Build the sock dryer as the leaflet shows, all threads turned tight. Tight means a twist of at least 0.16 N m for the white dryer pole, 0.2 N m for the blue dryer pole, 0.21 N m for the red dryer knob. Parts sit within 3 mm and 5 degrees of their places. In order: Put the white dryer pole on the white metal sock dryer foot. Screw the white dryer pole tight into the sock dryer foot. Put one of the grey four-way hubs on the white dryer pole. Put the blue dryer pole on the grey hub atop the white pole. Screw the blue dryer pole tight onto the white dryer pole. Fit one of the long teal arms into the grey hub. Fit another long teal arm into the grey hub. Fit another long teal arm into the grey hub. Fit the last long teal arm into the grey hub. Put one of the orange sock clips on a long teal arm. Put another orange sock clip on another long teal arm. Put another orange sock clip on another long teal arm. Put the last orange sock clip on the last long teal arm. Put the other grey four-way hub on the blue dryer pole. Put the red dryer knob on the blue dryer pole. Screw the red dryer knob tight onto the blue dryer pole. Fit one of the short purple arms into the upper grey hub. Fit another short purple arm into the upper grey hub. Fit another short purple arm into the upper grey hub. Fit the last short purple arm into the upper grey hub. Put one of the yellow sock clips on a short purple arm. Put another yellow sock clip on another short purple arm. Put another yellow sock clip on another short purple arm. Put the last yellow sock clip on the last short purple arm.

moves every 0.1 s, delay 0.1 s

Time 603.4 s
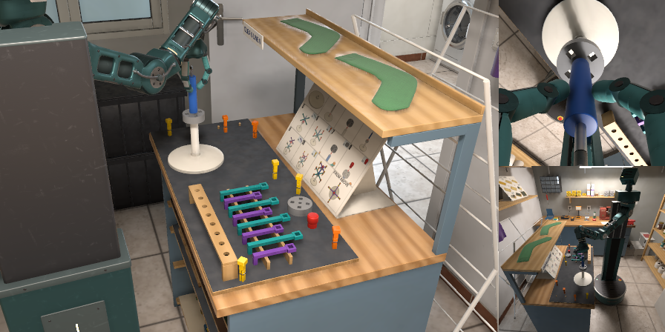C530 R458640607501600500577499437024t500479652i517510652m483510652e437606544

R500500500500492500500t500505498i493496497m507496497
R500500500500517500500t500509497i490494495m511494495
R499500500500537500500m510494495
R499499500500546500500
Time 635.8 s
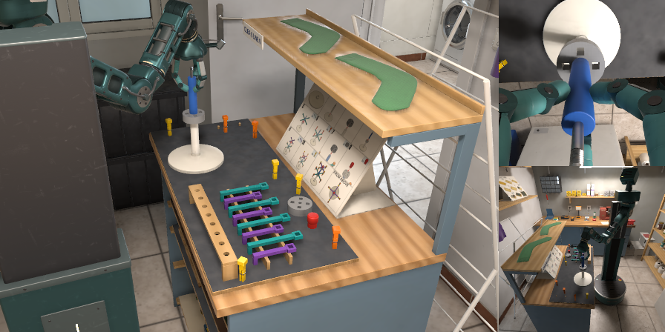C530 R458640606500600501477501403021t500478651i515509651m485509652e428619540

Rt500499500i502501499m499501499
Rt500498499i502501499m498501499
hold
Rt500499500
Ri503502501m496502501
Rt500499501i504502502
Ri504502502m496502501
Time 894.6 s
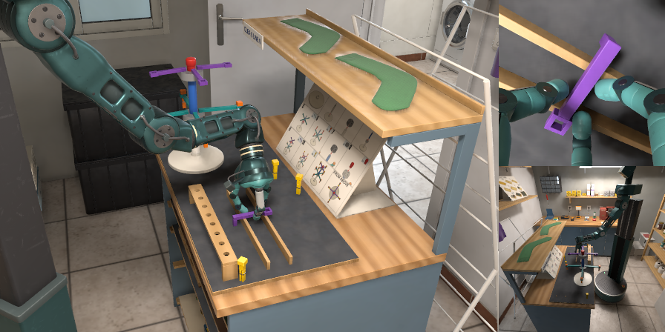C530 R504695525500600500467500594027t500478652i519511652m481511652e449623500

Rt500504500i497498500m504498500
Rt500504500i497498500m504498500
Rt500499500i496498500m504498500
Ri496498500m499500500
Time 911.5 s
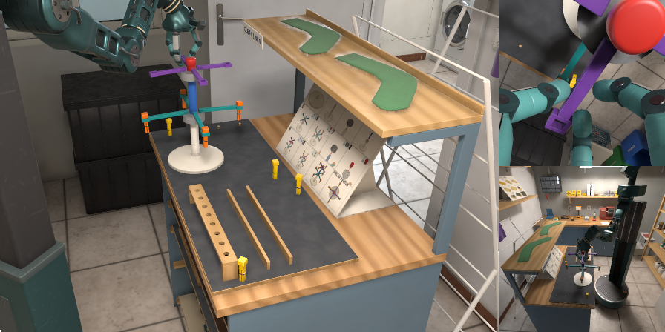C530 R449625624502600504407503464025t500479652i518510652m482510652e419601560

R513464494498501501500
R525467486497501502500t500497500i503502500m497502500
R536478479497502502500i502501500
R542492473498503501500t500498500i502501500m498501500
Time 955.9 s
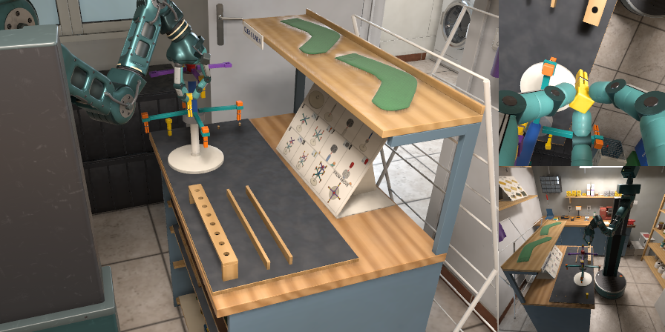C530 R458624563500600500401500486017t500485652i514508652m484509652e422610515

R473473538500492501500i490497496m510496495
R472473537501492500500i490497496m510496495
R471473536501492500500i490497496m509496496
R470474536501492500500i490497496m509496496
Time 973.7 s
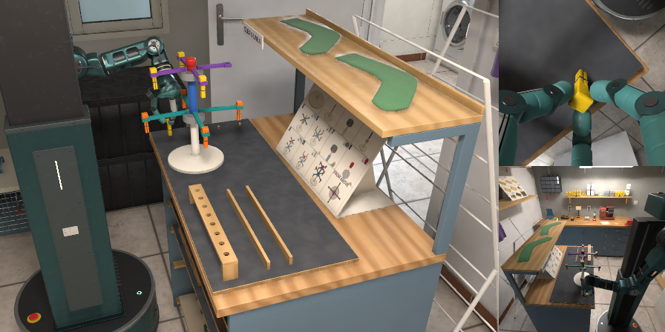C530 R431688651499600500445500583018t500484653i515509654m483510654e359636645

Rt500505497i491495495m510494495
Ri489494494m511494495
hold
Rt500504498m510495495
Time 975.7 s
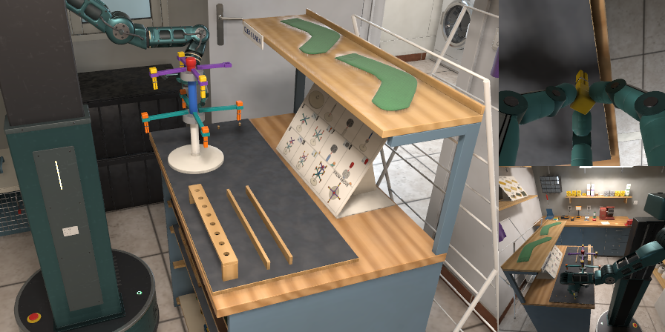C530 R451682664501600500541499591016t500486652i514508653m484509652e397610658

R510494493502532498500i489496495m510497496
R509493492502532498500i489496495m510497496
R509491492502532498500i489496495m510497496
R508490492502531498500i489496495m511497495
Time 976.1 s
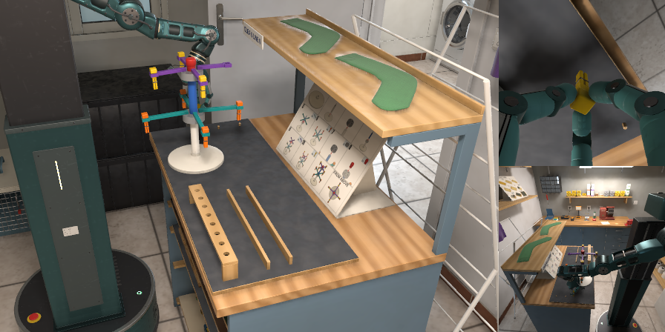C530 R456679661505600502578495562016t500486652i514508653m484509652e406598656

R508489491502531498500i489496495m511497495e514482487
R508488491502532499500i489496495m511497496e513479487
R510486491501532499500t500503499i489497495m511497496e512479486
R510485490501532500500i489497495m511497496e508485486
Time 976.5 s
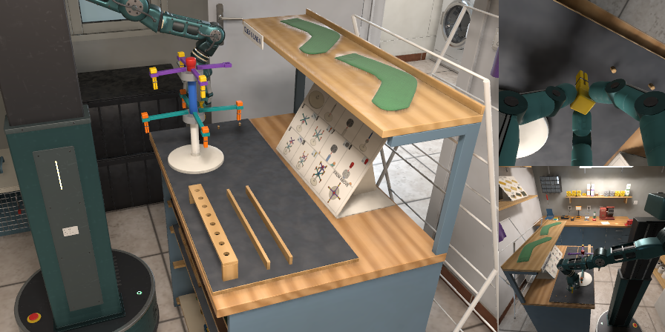C530 R460674657508600501599491515016t500486652i514508653m484509652e413588649

R510483490502532500500i489497495m511497496e506493484
R511481489502531501500i489497495m511497495e503496483
R511479489502531502500i489497495m511497495e504490484
R512476488502531503500i489497495m511497495
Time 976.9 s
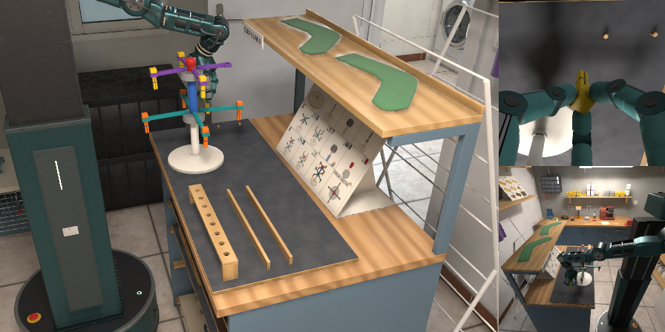C530 R465667653508600499595493469016t500485652i514508653m484509653e415584642

R513472487502532503500i489497495m511497495e505487483
R514470485502532503500i489497495m511497495e504491483
R515466485502531503500i489497495m511497495e501495483
R515462483502531503500i489497495m511497495
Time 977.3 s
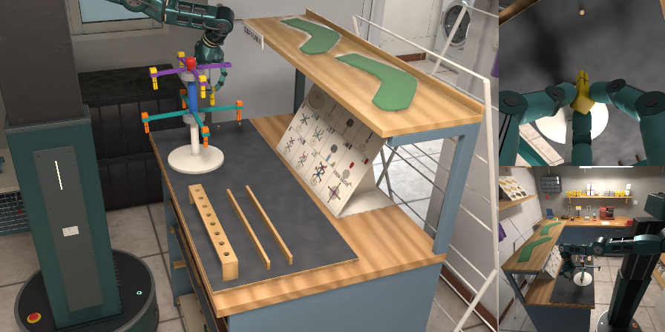C530 R470654647503600500571498429016t500485652i514508653m485509653e417580635

R515460482502532503500i489497495m511497496
R514457482501532502500i489497495m511497496
R514455482501531502500i489497495m511497496
R512457482500531501500i489497495m511497495
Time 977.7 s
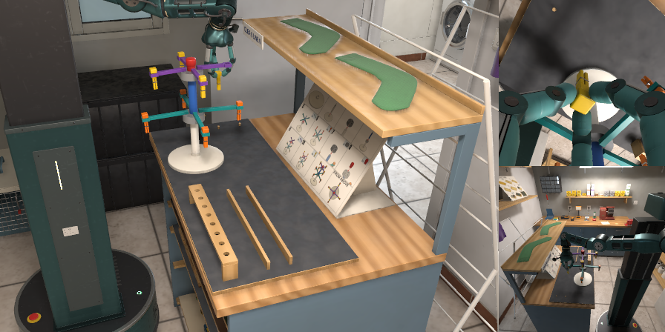C530 R476639641500600501537501407016t500485652i514508653m484509653e417580630

R511459483499532501500i489497495m511497495
R509463485498532501500i489497495m511497495
R508465486499532500500t500503499i489497495m511497495
R506469485499532500500i489497495m511497495
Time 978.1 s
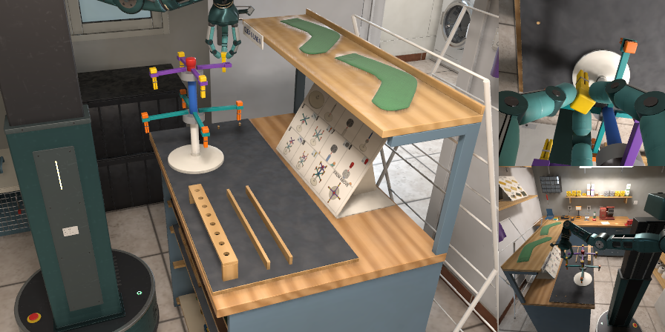C530 R481622634499600501491501400016t500485652i514508653m485509653e416579625

R505472485499532501500i489497495m511498495
R504475485500532501500i488497495m511498495
R504479484500531501500i488497495m511498495
R503484483499531501500i488497495m511498496
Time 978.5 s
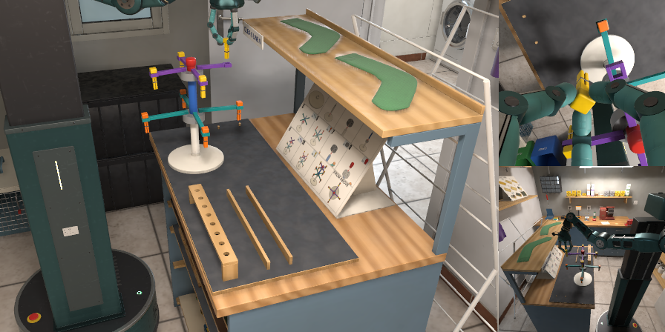C530 R484608627498600501442500418016t500485652i514508653m484509652e416579622

R502489483499530501500i488497495m511498496
R501495484498528501500i488497495m511498496
R501501486498524501500t500502499i488497495m511498495
R500509490498516501500i488497495m511498495
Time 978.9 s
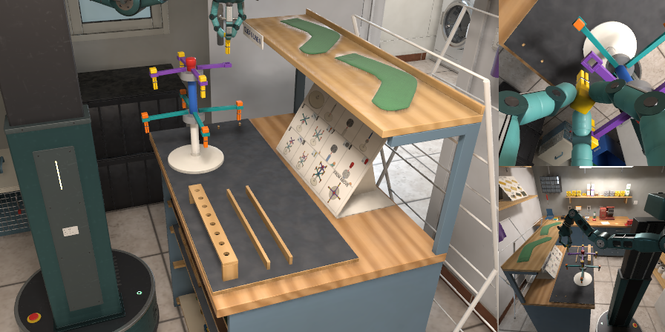C530 R485604620497600500414497450016t500485652i514508653m484509653e415580622

R499514493499509501500i488497495m511498495
R499511497499504500500i488497495m511498496
Ri488497495m511498496
Ri488497495m511498496
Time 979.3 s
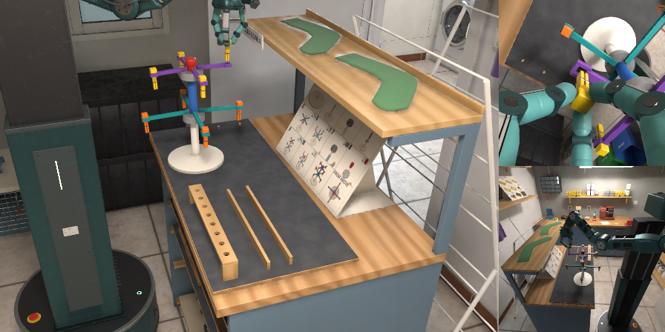C530 R485609617496600499408496461016t500485652i514508653m484509652e414584622

Ri488497495m511498496
Ri488497495m511498496
R500501501501498500500i488497495m511498496
R500503502501497499500i488497495m511498495
R500504501i489497495m511498495
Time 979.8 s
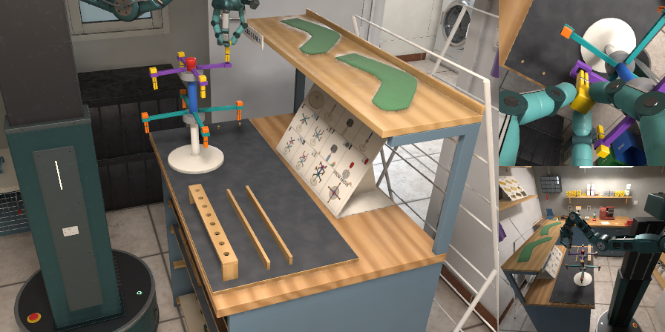C530 R485609618496600500409497459016t500485652i514508653m484509653e414584622

R499504500i489497495m511498495
R499504500i488497495m511498496
R499505500i488497495m511498496
R500505500i488497495m511498496
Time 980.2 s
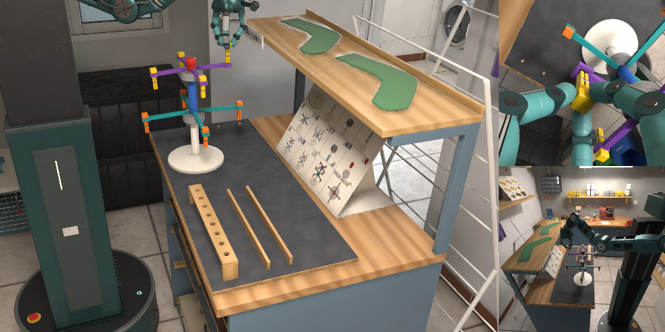C530 R484611618497600500409497458016t500485652i514508653m484509652e414585622

R500504500i488497495m511498496
Ri489497495m511498496
Ri489497495m511498496
Ri489497495m511498496
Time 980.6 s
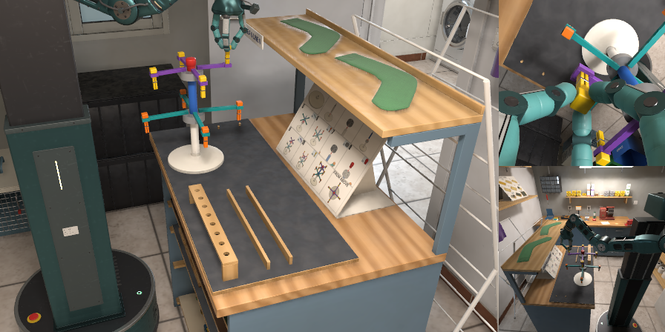C530 R484612618497600500409497458016t500485652i514508653m484509653e413586622

Ri488497495m511498495
R500501500i489497495m511498495
R500506500i489498495m511498495
R499512500i488497495m511498496
R499515500i488497495m511498496
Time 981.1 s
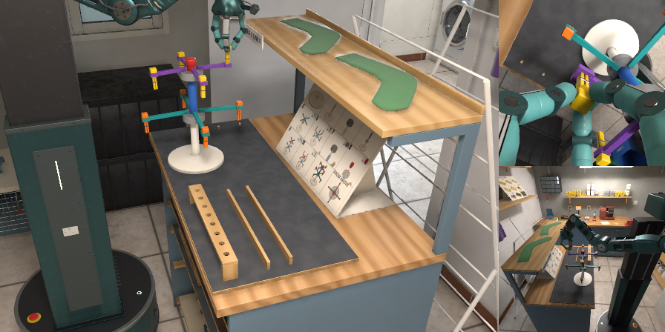C530 R484614618497600500409497458016t500485652i514508653m484509652e413588622

R499516500i488497495m511498496
R499514500i489498495m511498496
R500511500i489498495m511498496
R500509500i489498495m511498496
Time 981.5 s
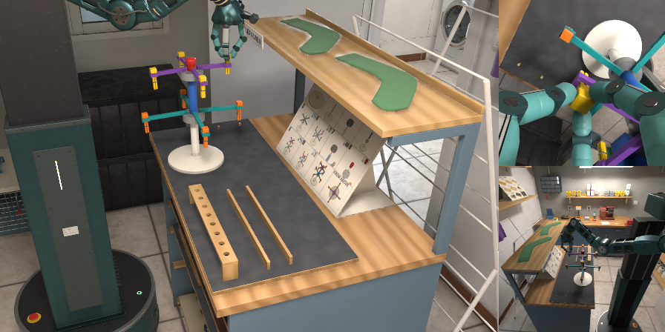C530 R484619618497600500409497458016t500485652i514508653m484509653e412590622

R499507500i489498495m511498495
R499504500i489498495m511498495
R500502500i491498497m509498497
Rt500501500i497499499m503499499
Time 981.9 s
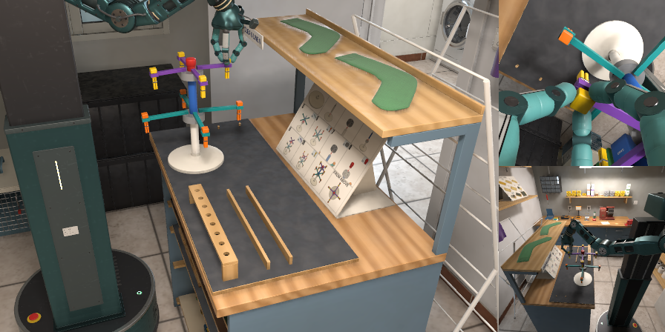C530 R484623618497600500409497458016t500485652i514508653m484509652e411592622

Rt500499500i501500500m499500500
Rt500498500m499501500
Rt500498500i501501500m498501500
Rt500497500i502501500m498501500
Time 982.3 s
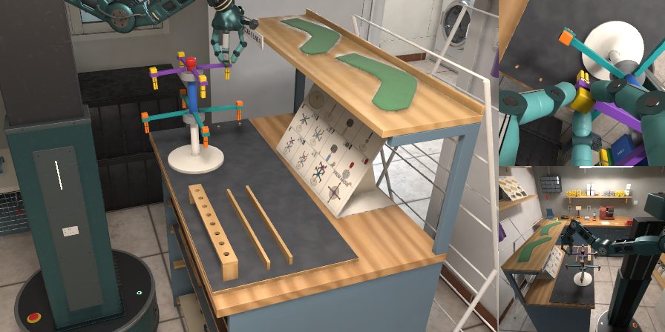C530 R484623618497600500409497458019t500484652i516509653m483510653e411592622

Rt500494500i505503500m495503500
Rt500494500m496502500
Rm498501499
Rt500498500
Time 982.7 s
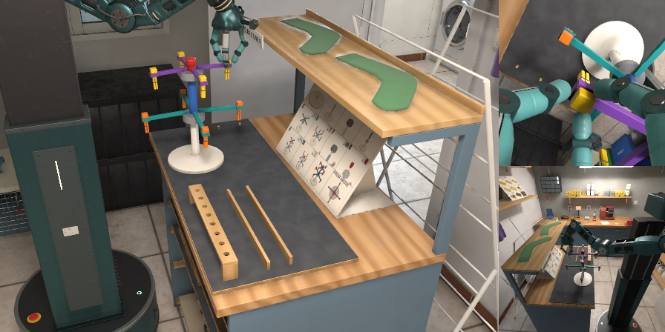C530 R484623618497600500409497458029t500478652i519511653m479512653e411592622

hold
hold
R500489500i500500499
R499477500t500497500i502501499m498501500
R491469501500500499500t500491500i507504500m493504501
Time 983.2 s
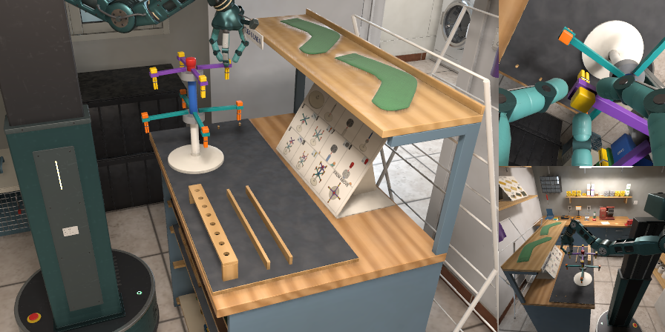C530 R484621618497600500409497458031t500476652i521512653m479512652e411591622

R481470503t500497500i503501500m498501500
R474474504t500494500i506503500m495503500
R472480504t500491500i508505500m492505500
R475485503
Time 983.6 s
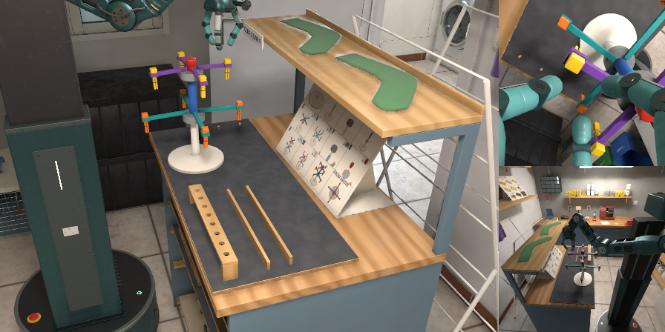C530 R476608619499600500409499458044t500469652i526515652m474515652e410592622

R481489502500500502500
R490494501
R497498500
hold
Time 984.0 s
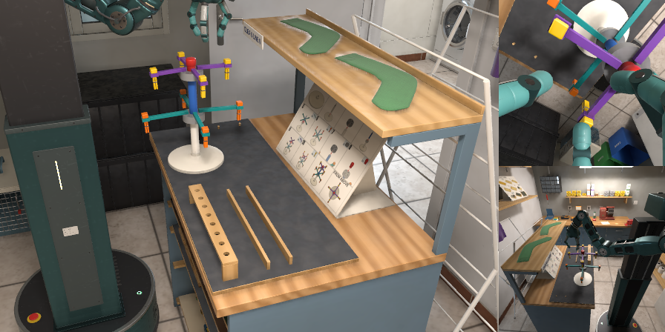C530 R469604620497600500409498458059t500462653i533519653m467519653e410593622

hold
hold
hold
hold
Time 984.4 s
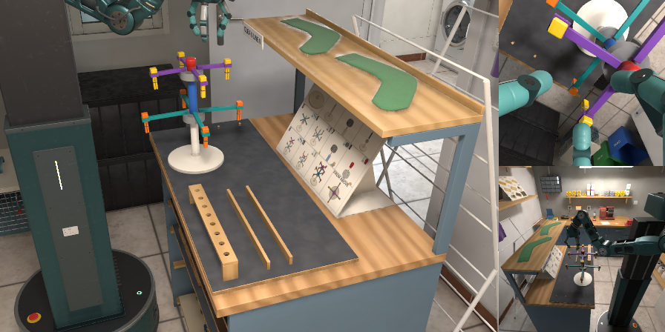C530 R469604620497600500409497458060t500462653i533519653m467519653e410593622

hold
hold
hold
hold
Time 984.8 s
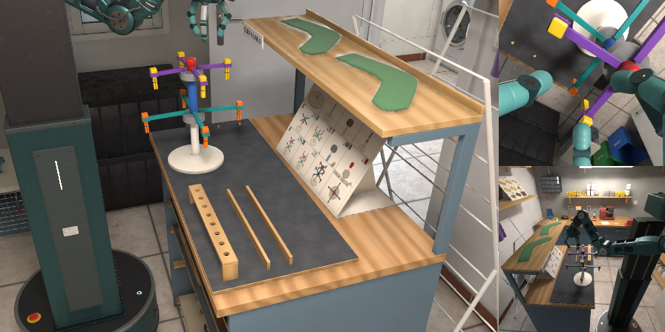C530 R469604620497600500409497458060t500462653i533519653m467519653e410593622

done
